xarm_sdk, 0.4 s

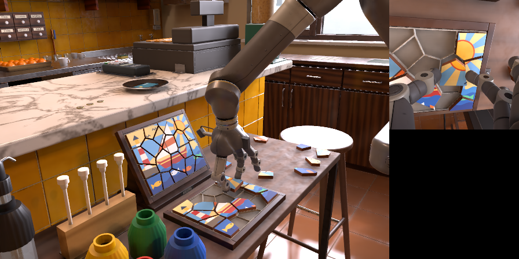R 477 310 58, 0 -16 -99, 3 -99 16, 40, tips 0 -34 176, 30 97 176, 0 30 178, -30 94 176. Base. Camera -15 1039 517, 62 -71 -33, -76 -65 -3
arm.set_servo_cartesian([477.3, 310.4, 57.5, 170.9, 0.0, 1.5])
arm.set_gripper_position(226)
arm.move_thumb(0.0, -33.9, 175.6)
arm.move_index(30.3, 97.2, 175.7)
arm.move_middle(0.0, 29.8, 177.8)
arm.move_ring(-30.3, 94.2, 175.9)
base.move(0.0, 0.0, 0.0)

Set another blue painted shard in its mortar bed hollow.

arm.set_servo_cartesian([476.6, 310.1, 48.8, 171.0, 0.0, 1.4])
arm.set_gripper_position(143)
arm.move_thumb(0.0, -28.8, 174.4)
arm.move_index(30.3, 97.5, 175.6)
arm.move_middle(0.0, 21.7, 176.0)
arm.move_ring(-30.3, 94.3, 175.8)
